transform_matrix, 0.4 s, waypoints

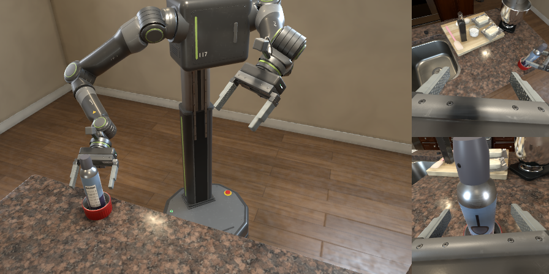R 412 -562 1031, 83 -39 -40, -43 -90 0, 110. L 663 -210 1332, 20 -74 -64, -97 -26 0, 110. Camera 1244 -541 1726, -75 33 -57, 40 92 0
right matrix: 0.367 -0.429 0.825 0.412 -0.171 -0.903 -0.393 -0.562 0.914 0.003 -0.405 1.031; gripper: 0.110
left matrix: 0.168 -0.966 0.198 0.663 -0.618 -0.260 -0.742 -0.210 0.768 0.002 -0.640 1.332; gripper: 0.110

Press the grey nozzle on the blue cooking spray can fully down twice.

right matrix: 0.364 -0.430 0.826 0.354 -0.170 -0.903 -0.394 -0.535 0.915 0.003 -0.402 1.065
